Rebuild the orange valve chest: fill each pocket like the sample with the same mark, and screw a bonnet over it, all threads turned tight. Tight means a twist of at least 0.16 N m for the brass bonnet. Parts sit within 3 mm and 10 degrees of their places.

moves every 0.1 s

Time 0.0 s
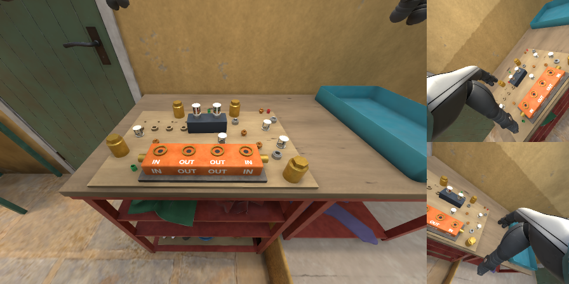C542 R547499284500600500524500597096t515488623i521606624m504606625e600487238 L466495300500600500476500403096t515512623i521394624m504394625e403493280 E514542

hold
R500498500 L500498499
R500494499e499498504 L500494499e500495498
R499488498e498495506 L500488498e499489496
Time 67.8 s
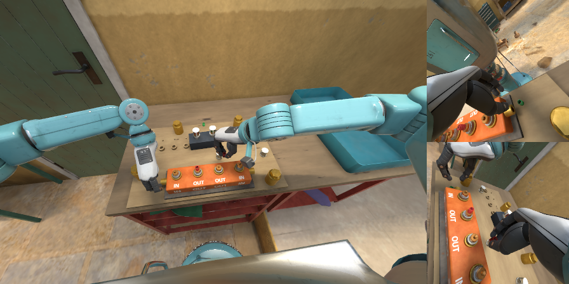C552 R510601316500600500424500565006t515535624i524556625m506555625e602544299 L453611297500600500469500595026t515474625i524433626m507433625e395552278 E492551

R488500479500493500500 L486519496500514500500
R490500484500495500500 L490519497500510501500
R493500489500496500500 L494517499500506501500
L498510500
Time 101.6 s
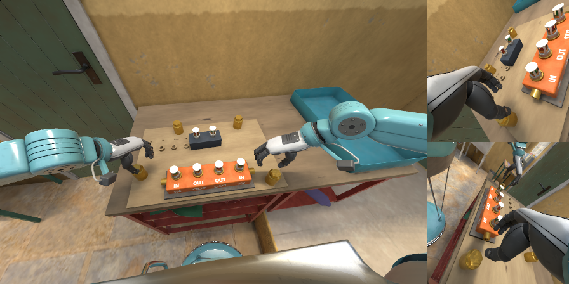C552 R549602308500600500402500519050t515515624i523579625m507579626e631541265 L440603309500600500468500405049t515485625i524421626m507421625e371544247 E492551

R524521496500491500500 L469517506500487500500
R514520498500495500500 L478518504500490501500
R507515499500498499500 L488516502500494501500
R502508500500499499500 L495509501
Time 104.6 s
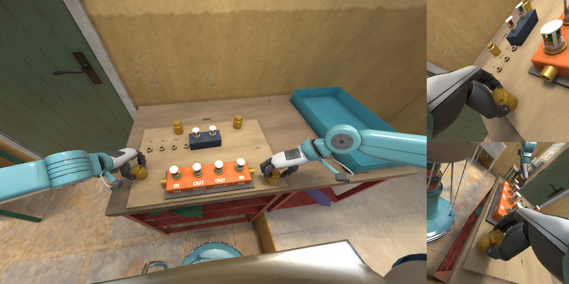C552 R556617306500600500401500511038t515521624i524573625m506573625e631544263 L430619311500600500482500402038t515480624i524428625m506427625e370549244 E492551

R497473500500497500500 L500490500
R494464500500493500500 L501486500
R489462501500488500500e496491511 L501484500
R484466501500484500500e492493519 L502481500
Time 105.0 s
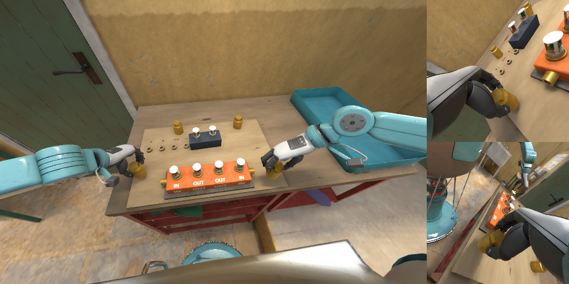C552 R553603307500600500400500498038t515520624i524573626m506573625e631542264 L431613311500600500482500402038t515480624i524428625m507427625e370547243 E492551

R482473501500483500500e489494524 L504480499500501499500
R482479501499482500500 L505481499
R483483502499482500500 L507482499500501500500
R482486502500482501500 L508482499500501500500
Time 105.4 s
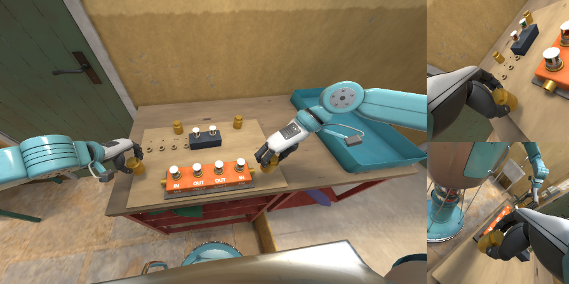C552 R545595307500600500404500472038t515520624i524573626m506573625e625539275 L433605310500600500481500402038t515480624i524428625m507427625e370545243 E492551

R483489501500483500500 L509483498500502500500
R483491501500483500500 L510484498500502500500
R482493501500482500500 L512486498500502500500
R482494501500482500500 L513486498500502500500
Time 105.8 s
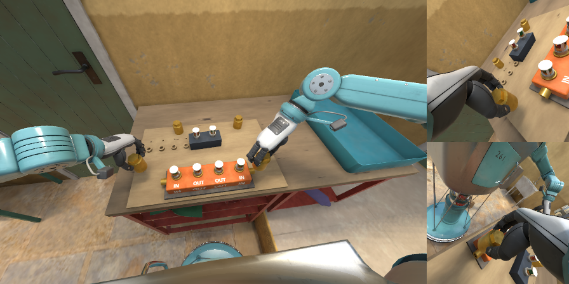C552 R538592308500600500415500448038t515520624i524573626m506573625e618539285 L438599310500600500478500402038t515480624i524428625m507427625e370543246 E492551

R482495501500482500500 L514487498500503500500e505494511
R483497501500482500500 L514488498500503500500e504492511
R483498501500483500500 L515489497500503500500
R483499502500483500500e475498520 L516490497500502500500
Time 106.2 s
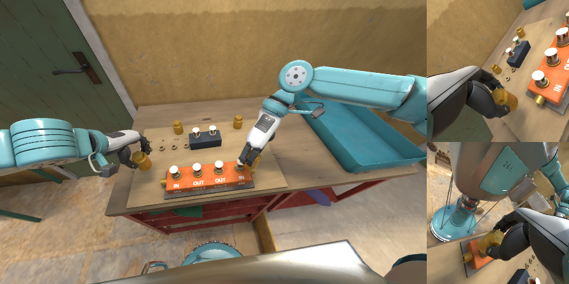C552 R530591308500600500431500428038t515520624i524573626m506573625e608539295 L444594309500600500474500403038t515480624i524428625m507427625e372541250 E492551

R482499502500482500500e474497519 L517491497500503500500
R482499501500482500500 L517492497500503500500
R483499501500483500500 L517493497500503500500
R483499501500483500500 L518495497500503500500t503481496
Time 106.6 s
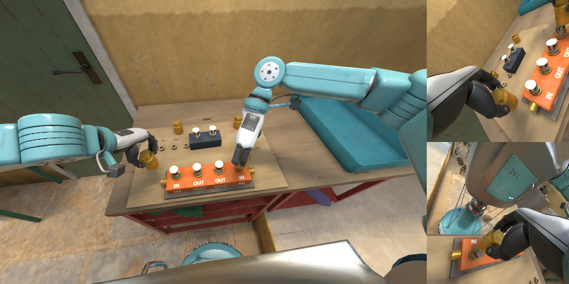C552 R523590309500600499452500412038t515520624i524573626m506573625e596539303 L451592307500600500470500405038t515480624i524428625m507427625e375540256 E492551

R483499501500482500500 L518496497500503500500
R482499501501482500500 L518497497500503500500
R482499501501482500500 L518497497500503499500
R482499501500482500500e470497509 L518498497500503499500
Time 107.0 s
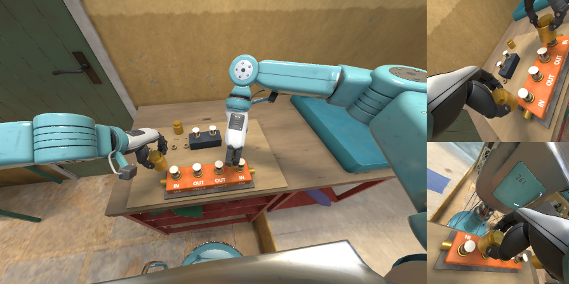C552 R515591309500600500477500403038t515520624i524573626m506573625e584540308 L459591306500600500466500406038t516480624i524428625m507427625e379540262 E492551

R483499501500483500500e469497508 L518499497500503500500
R483499501500483500500e470498506 L518499497500503500500
R484499501500484500500e471499505 L517499497500503500500
R486499501500486500500e474499504 L515500497500503500500t500481496
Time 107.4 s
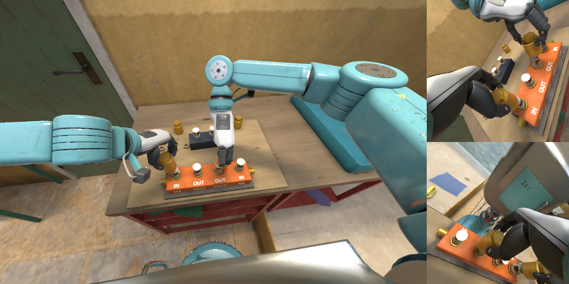C552 R508591310500600499501499400038t515520624i524573626m506573625e571539311 L466591305500600500462500408038t516480624i524428625m507427625e383540269 E492551

R490501501501489500500 L510501498
R494502500501493500500 L505501499
R497501500
Rt500518496i499490498m501491498
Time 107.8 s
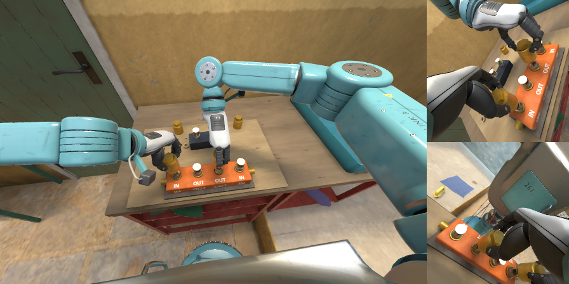C552 R506591310500600500509500400038t515520624i524573626m506573625e565539311 L468591305500600500461500408038t516480624i524428625m507427625e385540271 E492551

hold
hold
R499506499500500499500t501517497i498491498 L500506500
R499513499500500498500t502516497 L500514500500500501500t501483496i499508498m499508498
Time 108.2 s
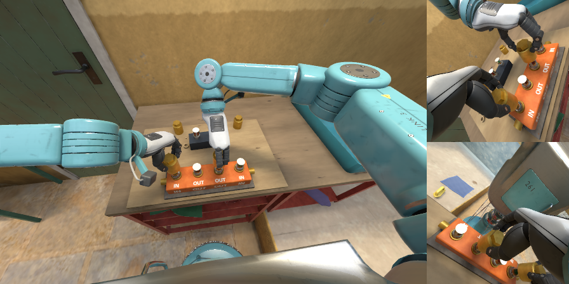C552 R506593310501600500509500400038t514520624i524573625m507573626e565540312 L468593305500600500461500408038t516480624i524428625m507427625e385541271 E492551

R499518499i498492498m499491498 L500519500
R499519500t502516497m499492498 L501519499m500507498
R500518500 L501517499t501484497
R500515500 L500515500
